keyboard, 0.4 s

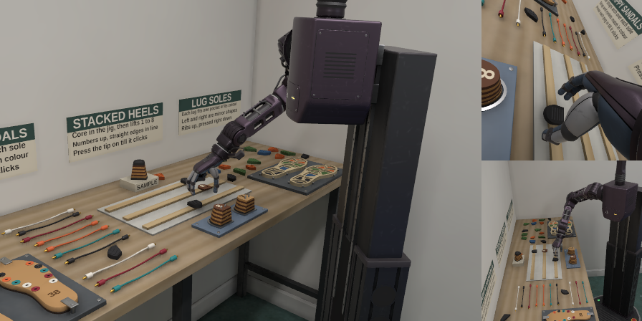R -87 530 1354, 0 100 -1, -95 0 -32, 59, tips 12 3 104, 20 75 105, 5 75 105, -8 33 56, -18 33 50. Base. Camera 601, 2 30 95, 100 -5 0

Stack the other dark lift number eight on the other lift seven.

> a7 f18 w94 e32
